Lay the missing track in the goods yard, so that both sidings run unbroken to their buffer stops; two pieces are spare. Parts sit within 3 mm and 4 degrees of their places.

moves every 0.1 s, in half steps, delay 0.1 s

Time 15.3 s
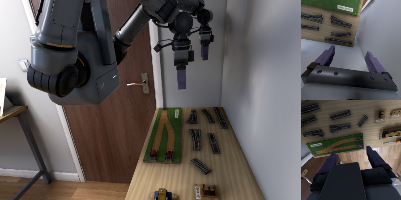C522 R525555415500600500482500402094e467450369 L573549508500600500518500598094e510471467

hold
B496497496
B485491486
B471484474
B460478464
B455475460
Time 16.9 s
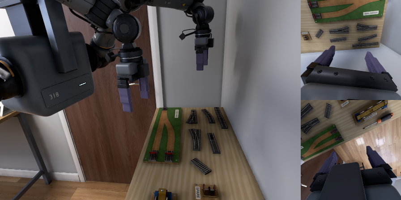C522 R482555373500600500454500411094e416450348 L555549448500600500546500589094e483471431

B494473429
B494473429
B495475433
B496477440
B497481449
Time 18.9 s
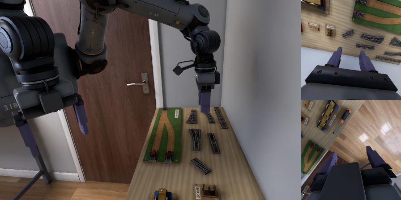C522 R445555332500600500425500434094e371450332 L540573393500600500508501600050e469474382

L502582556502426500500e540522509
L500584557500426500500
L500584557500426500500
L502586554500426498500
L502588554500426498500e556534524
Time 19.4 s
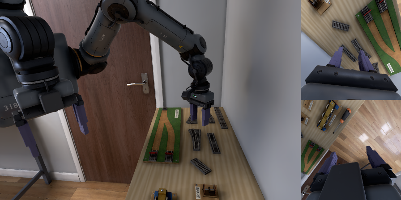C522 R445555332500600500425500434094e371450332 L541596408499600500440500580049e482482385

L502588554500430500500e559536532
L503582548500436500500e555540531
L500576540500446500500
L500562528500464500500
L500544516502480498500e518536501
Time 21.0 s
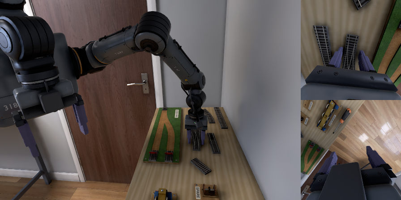C522 R445555332500600500425500434094e371450332 L541630422500600499404500527049e501505391

hold
L500500500500500500497
hold
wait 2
L500500500500500500497
hold
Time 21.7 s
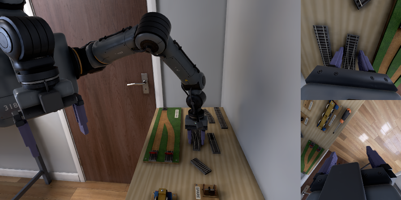C522 R445555332500600500425500434094e371450332 L541630423500600499404500527046e501505391

L500500500500500500497
hold
L500500500500500500497
hold
L500500500500500500497
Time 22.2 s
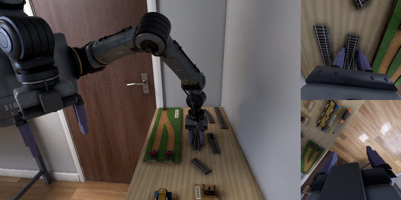C522 R445555332500600500425500434094e371450332 L541630423500600499404500527038e501505391

hold
L500500500500500500497
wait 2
L500482500
L498466502500498500500
L494466513500484500500
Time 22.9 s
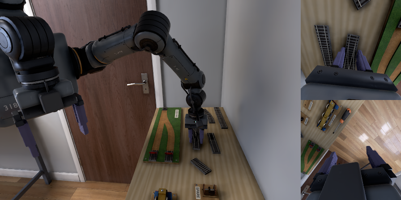C522 R445555332500600500425500434094e371450332 L541628423500600499404500527037e501504391

L486474530500464502500
L480480547502446502500
L478484556502434502500
L474490558500430502500e519472546
L475492562500428502500e519472552
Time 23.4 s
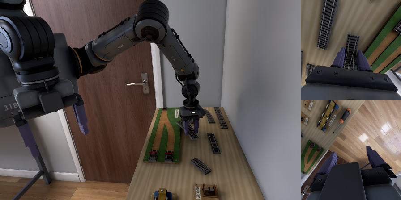C522 R445555332500600500425500434094e371450332 L536621433499600500402499482037e501497395

L476492560500428502500e517478550
L474494560500428502500e517482550
L474494560500430502500e518484552
L476494560500430502500e516484554
L474496558500428502500e514486557
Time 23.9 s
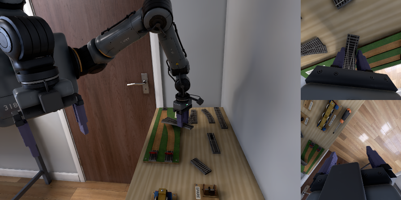C522 R445555332500600500425500434094e371450332 L530620450498600499435498424037e506491410

L474498560500428500500e512486559
L476498560500428500500e511488561
L476498560500430502500
L476498558498430502500
L476500558498428500500
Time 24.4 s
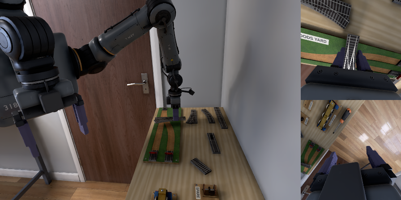C522 R445555332500600500425500434094e371450332 L523619466498600497498497400037e510487426

L476500560500428500500
L476500560500428500500
L476502560498428500500e498496569
L476504560498430500500e496498569
L476504560498430500500
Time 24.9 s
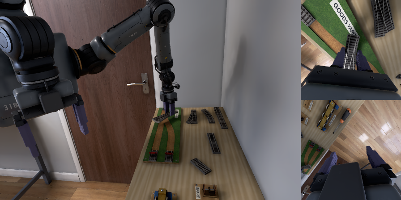C522 R445555332500600500425500434094e371450332 L516619483501600495562495422037e510486444

L476506558500430500500
L478508556500432500500
L479510551500438498500
L486512540500454498500
L492514525500470500500
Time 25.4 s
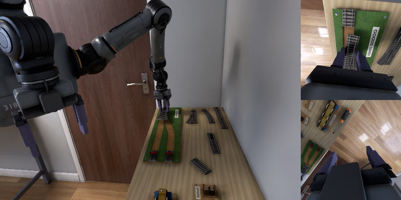C522 R445555332500600500425500434094e371450332 L510622498505600496596494473037e509488459

L496510513500484500500
hold
hold
hold
hold
L502508500
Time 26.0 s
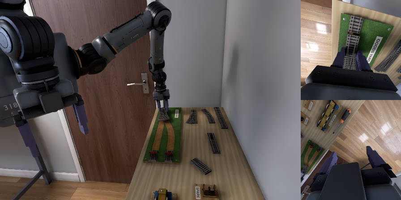C522 R445555332500600500425500434094e371450332 L509623500505600496598494483037e509490463

L504514499498500500500
L502514500
L500512500
L500508502
L500504502
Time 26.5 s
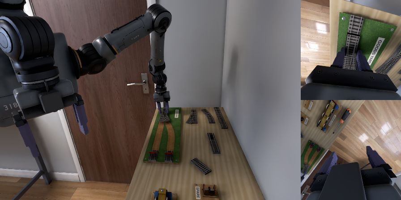C522 R445555332500600500425500434094e371450332 L510627500505600495598494483037e509492465

L499502504500500502500
L499502504501500504500
L501502504503500508500
L500502502505500509500
L500502500505500505500
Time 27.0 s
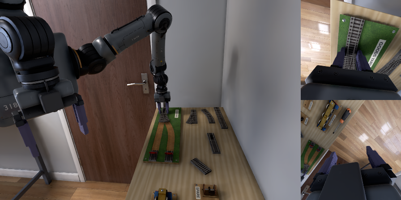C522 R445555332500600500425500434094e371450332 L510627501501600497599498483037e510493465

L500502500504500501500
L500504500
L500504500502500500511
L500502500
hold
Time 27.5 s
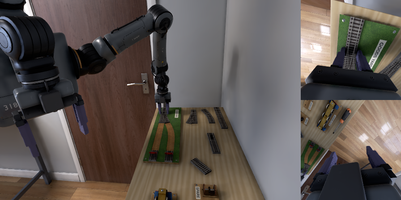C522 R445555332500600500425500434094e371450332 L510628501500600500599500483037e510493463

hold
hold
hold
L500486500
L504470499500500500497
L520466495
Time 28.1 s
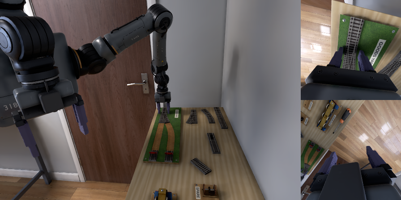C522 R445555332500600500425500434094e371450332 L510626501500600500599500483048e510492462

L538472486500498500500
L562480481500496500500
L581486476500494500500
L589490473500494500500e499492490
L589494471500496500500e499500496
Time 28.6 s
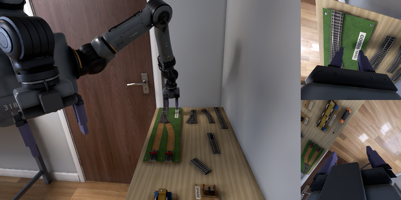C522 R445555332500600500425500434094e371450332 L525620497500600500599500486045e509487457

L589498473500496500500
L589500473500494500497
L589504473500494500500
L589506473500494500500
L589508473500494498500
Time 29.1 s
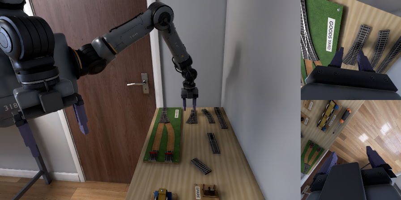C522 R445555332500600500425500434094e371450332 L550620489499600500600501491045e511490456

L589510473500494498500
L583512476
L574516477500496500500
L552518484
L533518491502498498500
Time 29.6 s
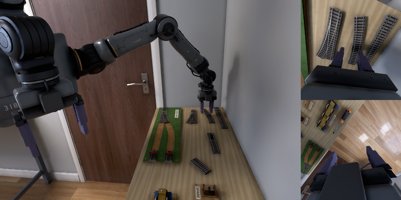C522 R445555332500600500425500434094e371450332 L572623482499600500600501496042e515502458

L516512496
L506504497
hold
hold
L500514498
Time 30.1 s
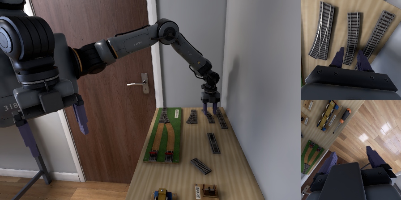C522 R445555332500600500425500434094e371450332 L575625482500600500600500497042e516506458

L502526498498500500500
L500524500
L500514500
L502506500
L500502500
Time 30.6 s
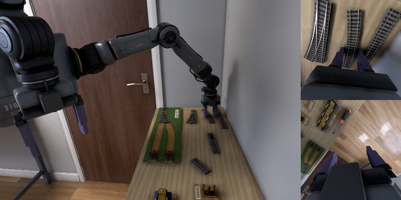C522 R445555332500600500425500434094e371450332 L575630481500600500600500497042e517510458

hold
L500500500500500500497
hold
hold
L498500500500500500497
hold
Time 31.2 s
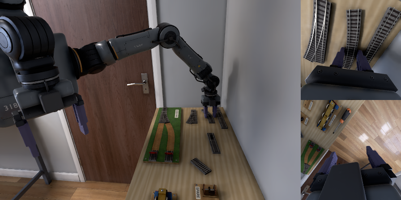C522 R445555332500600500425500434094e371450332 L575630481500600500600500497039e517510458

L500500500500500500497
hold
L500500500500500500497
hold
L500500500500500500497
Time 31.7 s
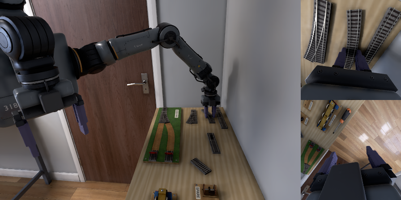C522 R445555332500600500425500434094e371450332 L575630481500600500600500497032e517510458

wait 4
L500482500
L498466498
L486464488
L464470477
L440476464498500502500
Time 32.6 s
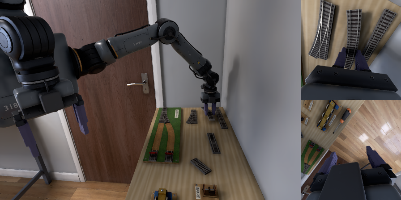C522 R445555332500600500425500434094e371450332 L575625481500600500600500497031e516505457

L423480456
L417486453499500504500
L416490451
L416492449499502504500
L416494449
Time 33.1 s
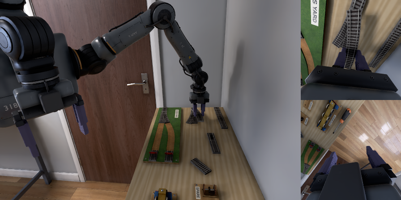C522 R445555332500600500425500434094e371450332 L554620469498600498600502497031e511489448

L416498449498500502500
L416500449496500503500
L416500451497500505500
L418502451
L423508454499500504500
